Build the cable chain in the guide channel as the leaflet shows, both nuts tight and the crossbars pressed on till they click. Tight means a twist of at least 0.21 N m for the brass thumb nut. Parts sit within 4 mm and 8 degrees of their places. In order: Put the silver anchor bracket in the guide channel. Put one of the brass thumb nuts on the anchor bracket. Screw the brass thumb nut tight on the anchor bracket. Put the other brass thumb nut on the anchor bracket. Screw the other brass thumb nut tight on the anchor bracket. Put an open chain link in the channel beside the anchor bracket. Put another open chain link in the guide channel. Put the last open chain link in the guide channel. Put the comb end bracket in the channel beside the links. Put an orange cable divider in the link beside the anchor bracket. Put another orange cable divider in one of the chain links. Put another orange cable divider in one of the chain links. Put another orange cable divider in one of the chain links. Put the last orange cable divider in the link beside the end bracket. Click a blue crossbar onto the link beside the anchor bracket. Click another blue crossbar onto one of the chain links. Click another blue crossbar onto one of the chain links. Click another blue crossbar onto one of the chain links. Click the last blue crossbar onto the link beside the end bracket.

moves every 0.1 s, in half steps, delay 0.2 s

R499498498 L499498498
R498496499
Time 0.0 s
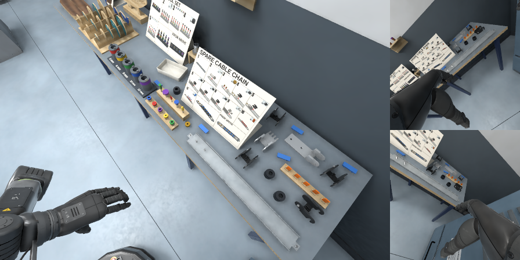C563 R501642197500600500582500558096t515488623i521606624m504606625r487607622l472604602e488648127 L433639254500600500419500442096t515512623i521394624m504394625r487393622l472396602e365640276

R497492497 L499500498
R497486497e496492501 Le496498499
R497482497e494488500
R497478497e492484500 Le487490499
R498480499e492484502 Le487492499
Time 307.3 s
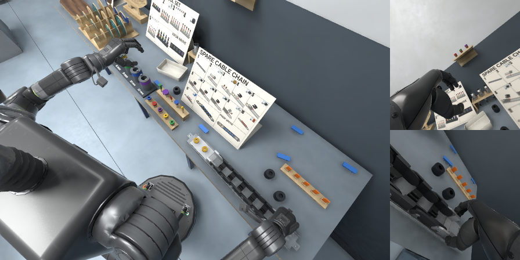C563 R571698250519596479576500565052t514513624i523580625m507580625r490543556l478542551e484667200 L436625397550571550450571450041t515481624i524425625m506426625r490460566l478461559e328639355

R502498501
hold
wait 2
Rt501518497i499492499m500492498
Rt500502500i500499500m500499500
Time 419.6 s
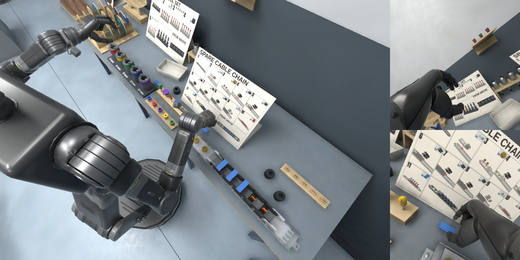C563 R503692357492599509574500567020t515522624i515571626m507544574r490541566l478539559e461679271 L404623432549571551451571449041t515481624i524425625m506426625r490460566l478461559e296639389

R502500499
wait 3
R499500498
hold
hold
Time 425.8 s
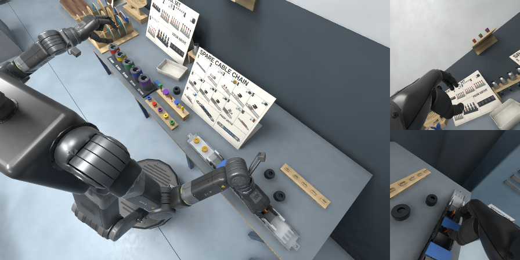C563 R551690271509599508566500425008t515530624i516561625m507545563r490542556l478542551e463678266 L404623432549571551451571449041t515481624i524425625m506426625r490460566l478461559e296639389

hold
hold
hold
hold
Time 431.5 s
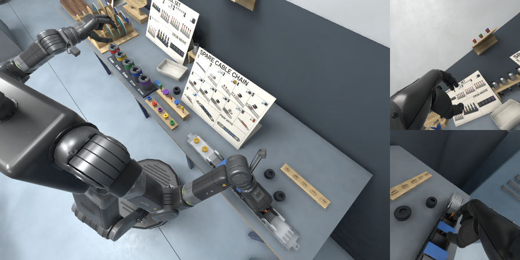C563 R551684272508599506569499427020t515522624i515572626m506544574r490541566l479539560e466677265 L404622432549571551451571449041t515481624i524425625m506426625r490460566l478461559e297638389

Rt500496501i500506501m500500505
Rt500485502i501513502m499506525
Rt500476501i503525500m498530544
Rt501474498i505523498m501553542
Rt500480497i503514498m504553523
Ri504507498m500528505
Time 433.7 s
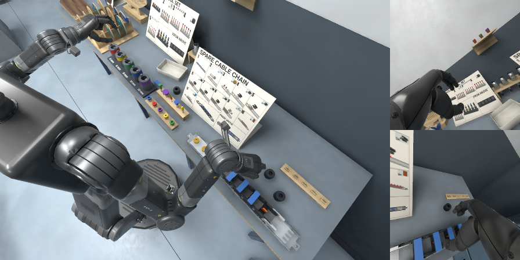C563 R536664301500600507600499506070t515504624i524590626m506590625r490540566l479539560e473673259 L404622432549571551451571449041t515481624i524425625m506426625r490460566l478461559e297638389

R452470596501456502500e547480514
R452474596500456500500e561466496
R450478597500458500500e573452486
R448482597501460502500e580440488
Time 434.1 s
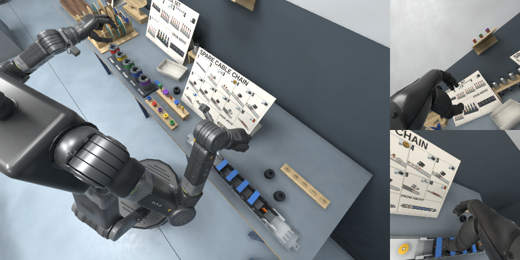C563 R526658321498600505592499539070t515504624i524590626m506590625r490540566l479539560e483668261 L404622432549571551451571449041t515481624i524425625m506426625r490460566l478461559e297638389

R447482595501462502500e581432501
R446486598501462502500e580428513
R446490598500462500500e566444538
R445492596502464501500e537476567
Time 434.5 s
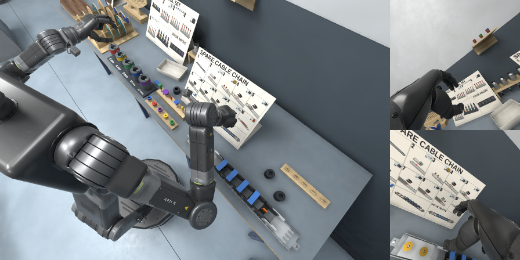C563 R514655341497600503577500564070t515504624i524590626m506590625r490540566l479539560e501654262 L404622432549571551451571449041t515481624i524425625m506426625r490460566l478461559e297638389

R444492596502466501500
R444494596502466499500
R442498597502466499500
R442500597502466499500
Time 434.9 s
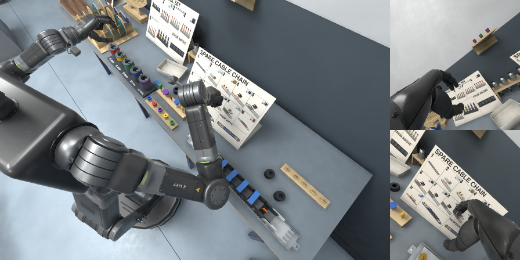C563 R503654360497600502559501581070t515504624i524590626m506590625r490540566l479539560e506651278 L404622432549571551451571449041t515481624i524425625m506426625r490460566l478461559e297638389

R441502595502466499500
R441506595502466499500
R439508594500468500500
R438510592502468499500
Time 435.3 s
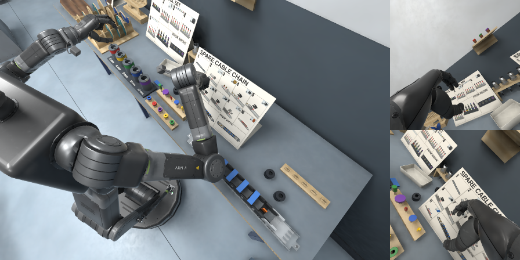C563 R490655380497600500536501593070t515504624i524590626m506590625r490540566l479539560e503652297 L404622432549571551451571449041t515481624i524425625m506426625r490460566l478461559e297638389

R438514590502468499500
R439518589502468499500
R437520588502468499500
R436524584502470499500
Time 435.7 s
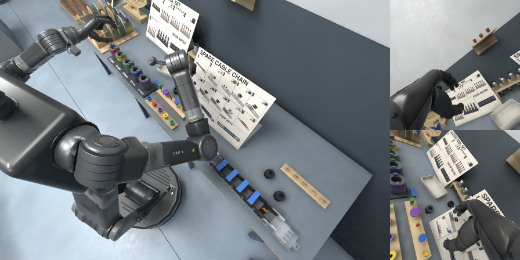C563 R477658399497600499513501599070t515504624i524590626m506590625r490540566l479539560e497652313 L404622432549571551451571449041t515481624i524425625m506426625r490460566l478461559e297638389

R433528583502470499500
R433532581502468499500
R432538577504466499500
R434544570504466499500
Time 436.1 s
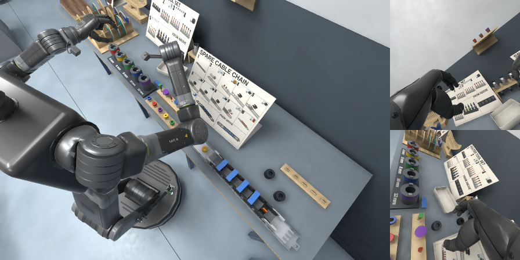C563 R463665417498600498490502599070t515504624i524590626m506590625r490540566l479539560e489650327 L404622433549571551451571449041t515481624i524425625m506426625r490460566l478461559e297638389

R433550564502466499500
R430558556502464499500
R430568548504462499500
R438572532504462499500
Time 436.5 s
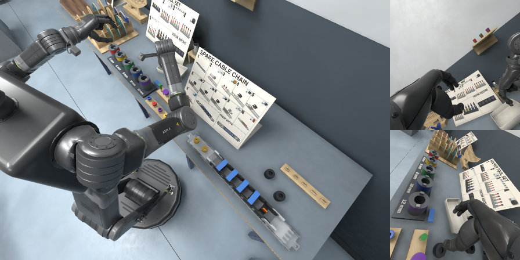C563 R449675431499600498465501594070t515504624i524590626m506590625r490540566l479539560e478648337 L404622433549571551451571449041t515481624i524425625m506426625r490460566l478461559e297638389

R446574515504460499500
R461562500502466501500
R480540495502476501500
R495516495502486499500e499494504
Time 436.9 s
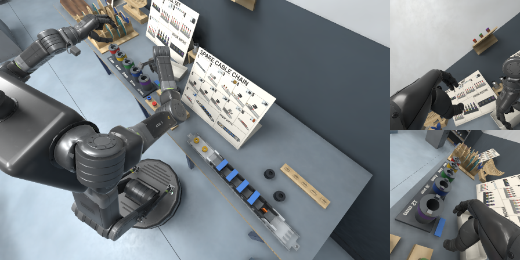C563 R438690435500600499441500580070t515504624i524590626m506590625r490541566l479539560e469648342 L404622433549571550451571449041t515481624i524425625m506426625r490460566l478461559e297638389

R499504496
hold
hold
hold
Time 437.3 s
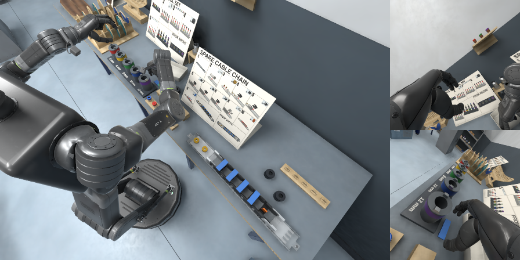C563 R437693435500600500436500576070t515504624i524590626m506590625r490540566l479539560e469647342 L404622433549571550451571449041t515481624i524425625m506426625r490460566l478461559e297638389

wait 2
R502496493
hold
R503498495
hold
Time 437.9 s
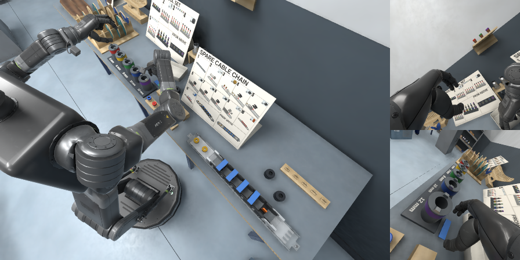C563 R437692435500600500436500577070t515504624i524590626m506590625r490540566l479539560e470647342 L404622433549571550451571449041t515481624i524425625m506426625r490460566l478461559e297638389

hold
R501508498
R501520496
R502530493
R503532495
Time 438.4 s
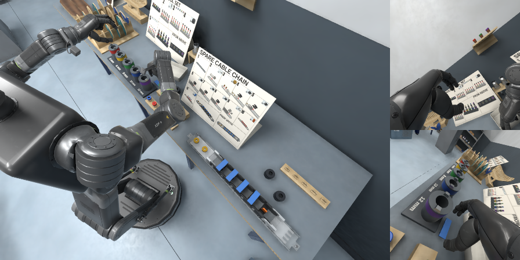C563 R437695434500600500436500577070t515504624i524590626m506590625r490541566l479539560e469648342 L404622433549571550451571449041t515481624i524425625m506426625r490460566l478461559e297638389

R501530498
R499526498e499498502
R499518496e503496503
R501510498e505494503
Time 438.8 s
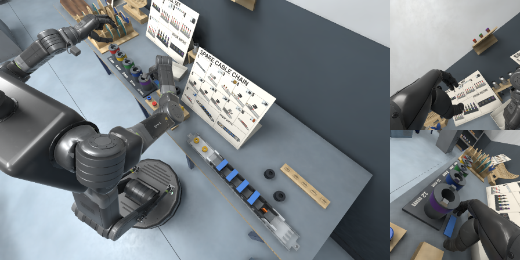C563 R437702434500600500436500577070t515504624i524590626m506590625r490541566l479539560e468649341 L404622433549571550451571449041t515481624i524425625m506426625r490460566l478461559e297638389

hold
hold
hold
Rt500503500i500498500m500497500
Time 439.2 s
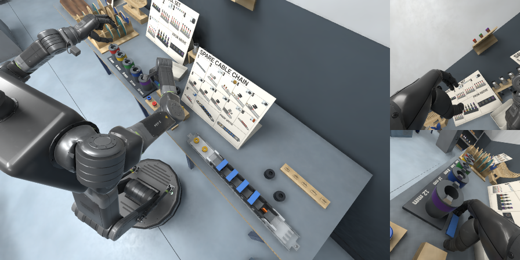C563 R437703434500600500436500577070t515504624i524590626m506589625r490541566l479539560e469648341 L404622433549571550451571449041t515481624i524425625m506426625r490460566l478461559e297638389

Rt500505500i500496500m500495500
Rt500505500i500496500m500495500
Rt500505500i500496500m500495500
Rt500504500i500496500m500495500
Rt500504500i500496500m500495500
Rt500499500i500495500m500499500
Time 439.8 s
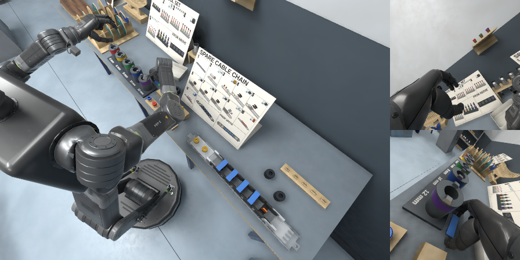C563 R437703434500600500436500577058t515510624i524584626m506583625r490540566l479539560e469648341 L404622433549571550451571449041t515481624i524425625m506426625r490460566l478461559e297638389

Ri500495500
Rt500501500i500500499m500499500
Rt500509499i500499499m500496499r500500499l500500499
Rt501516499i499496500m500493499r500500497l500500497
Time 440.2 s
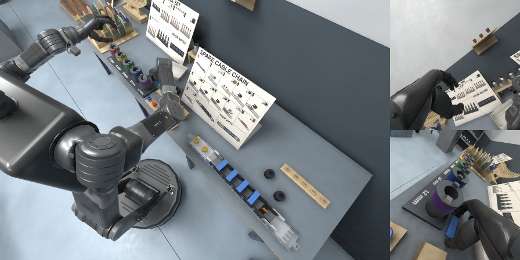C563 R437703434500600500436500577056t515509624i524580626m506581625r490541566l479539560e469648341 L404622433549571550451571449041t515481624i524425625m506426625r490460566l478461559e297638389

Rt501519498i499492500m500491498l501500497
Rt501517498r500500497
R501496498t501518498i500490499m500489498r500500497l501501498
R501486498l500500498
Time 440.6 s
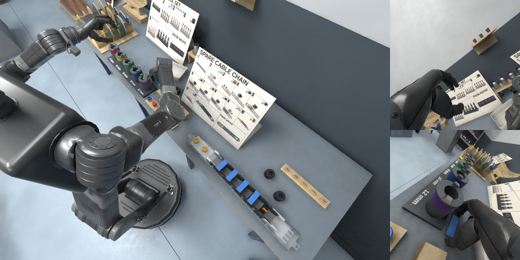C563 R437703434500600500436500577053t515513624i523581625m506581625r490540563l479539557e469648341 L404622433549571550451571449041t515481624i524425625m506426625r490460566l478461559e297638389

R503468497r500500497l500500498
R507440496502508501500l500500498
R515416496503518503500i499491499m499490498r500500497l500501498
R528400490506524507500
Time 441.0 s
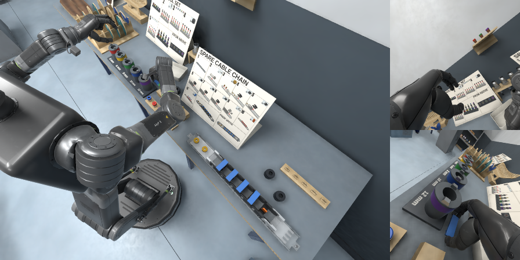C563 R437699434500600500436500577053t516512624i524580625m507580625r491540560l479540555e471648341 L404622433549571550451571449041t515481624i524425625m506426625r490460566l478461559e297638389

R541396483510524508500r499501498l500501498
R551400474512524507500
R557406468510524506500
R562414460510524506500r500501499l500501499
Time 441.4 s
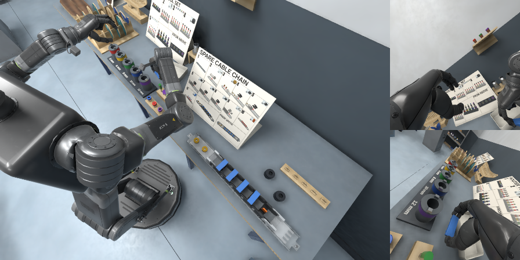C563 R444679432497600507450492586053t516512624i524580625m506580625r490541557l479541552e482647335 L404622433549571550451571449041t515481624i524425625m506426625r490460566l478461559e297638389

R566420455512524505500
R571426447512524505500
R573430443512522505500r500502499
R574438438509522504500
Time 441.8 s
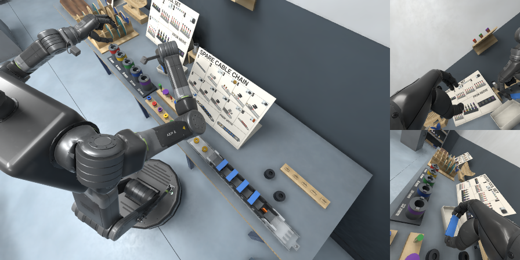C563 R457661424495599516467483593053t516512624i524580625m506580625r490542556l478542551e493647325 L404622433549571550451571449041t515481624i524425625m506426625r490460566l478461559e297638389

R577444433509522504500
R576454429509522502500
R577460425506522500500
R576466421506520500500
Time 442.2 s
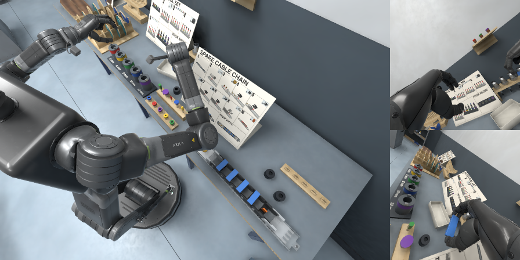C563 R473649412495597525483475595053t516512624i524580625m506580625r490543556l478542551e503646311 L404622433549571550451571449041t515481624i524425625m506426625r490460566l478461559e297638389

R573470420506520500500
R574476415504520501500
R572480416502518501500
R572486414502518499500
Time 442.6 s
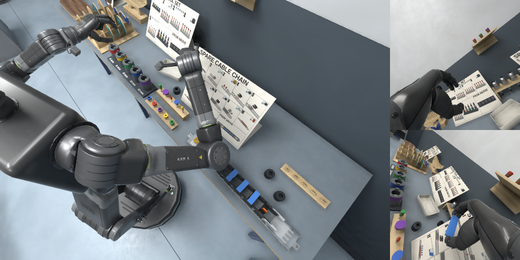C563 R489642396499595530498470595053t516512624i524580625m506580625r490543556l478542551e510644292 L404622432549571550451571449041t515481624i524425625m506426625r490460566l478461559e297638389

R572492414500518500500
R571496410500520500500
R567500411498518501500
R558504418498516499500
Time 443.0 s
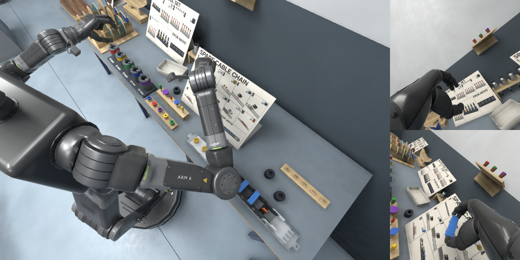C563 R504640378503595531511469594053t516512624i524580625m506580625r490543556l478542551e514638269 L404622432549571550451571449041t515481624i524425625m506426625r490460566l478461559e297638389

R554504423496514501500
R550508426496514501500
R552510426496514501500
R554516419496516499500
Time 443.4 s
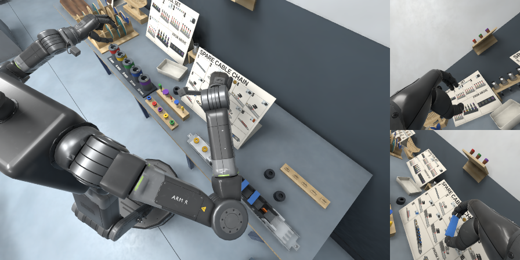C563 R515640362506595530521469593053t516512624i524580625m506580625r490543556l478542551e513630253 L404622432549571551451571449041t515481624i524425625m506426625r490460566l478461559e297638389

R555518412494516500500
R556522408492516502500
R556526408492516502500
R553530407492516502500
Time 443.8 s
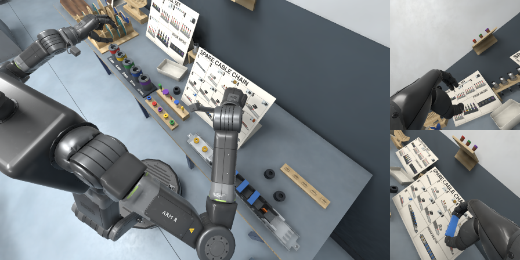C563 R528644343509596526532472591053t516512624i524580625m506580625r490543556l478542551e501639239 L404622432549571551451571449041t515481624i524425625m506426625r490460566l478461559e296638389

R553532405491516505500t500518497
R549534406491516505500
R547538406491516505500
R545540407491516505500
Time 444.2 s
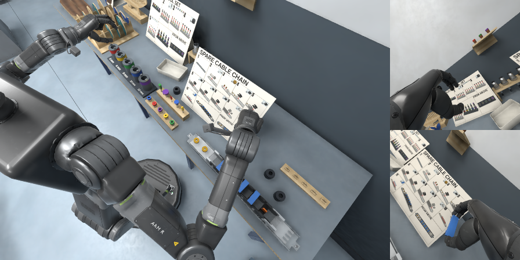C563 R539650323509597521542477588053t515512624i524580625m506580625r490543556l478542551e490645232 L404622432549571551451571449041t515481624i524425625m506426625r490460566l478461559e297638389

R543540407491516505500
R541544408489516505500
R539546408489514505500
R535548409491514505500
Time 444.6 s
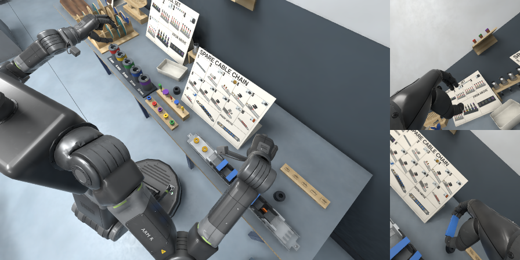C563 R549658302508599514553484583053t515512624i524580625m506580625r490543556l478542551e482648228 L404622432549571551451571449041t515481624i524425625m506426625r490460566l478461559e297638389

R533550410491516505500
R531552410491516507500
R529556411491516507500
R524560413491518507500
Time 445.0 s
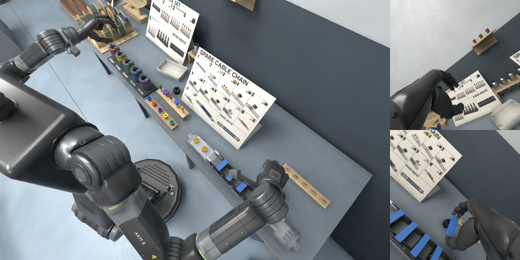C563 R556669283505600507562491578053t515512624i524580625m506580625r490543556l478542551e476649225 L404622432549571551451571449041t515481624i524425625m506426625r490460566l478461559e297638389

R519564420491518507500
R512564437493518504500
R507558459494516502500
R503540482
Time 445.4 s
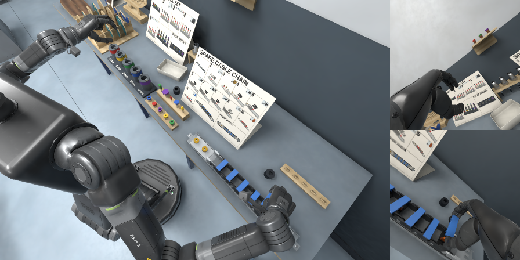C563 R561682264500600502572498570053t515512624i524580625m506580625r490543556l478542551e472651224 L404622432549571551451571449041t515481624i524425625m506426625r490460566l478461559e297638389

R501524498
R499510504500500500500
hold
hold
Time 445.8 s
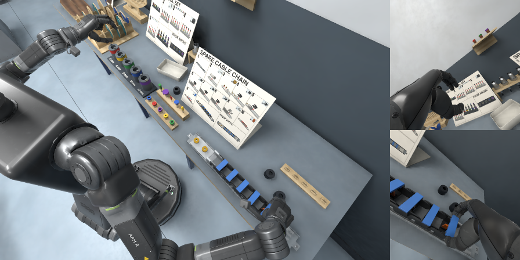C563 R562690260500600500575500566053t515512624i524580625m506580625r490543556l478542551e471652225 L404622432549571551451571449041t515481624i524425625m506426625r490460566l478461559e297638389

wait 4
R500498506
hold
hold
hold
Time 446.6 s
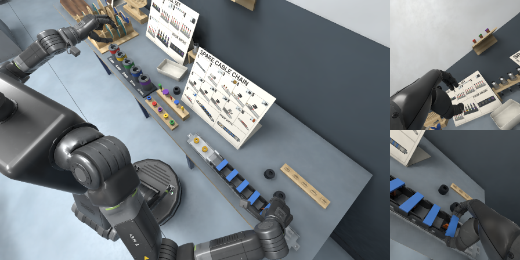C563 R561690261500600500575500566053t515512624i524580625m506580625r490543556l478542551e471652225 L404622432549571551451571449041t515481624i524425625m506426625r490460566l478461559e297638389

R499498504
R500500506
R502504508
R502508508498500501500
R502508506
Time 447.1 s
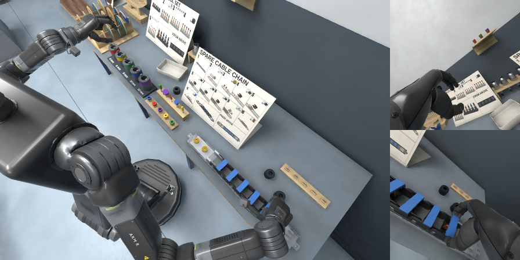C563 R561691261500600500575500566053t515512624i524580625m506580625r490543556l478542551e471653225 L404622432549571551451571449041t515481624i524425625m506426625r490460566l478461559e297638389

R501508504
R501510504
R499510502t502519498i499491499m500491498
hold
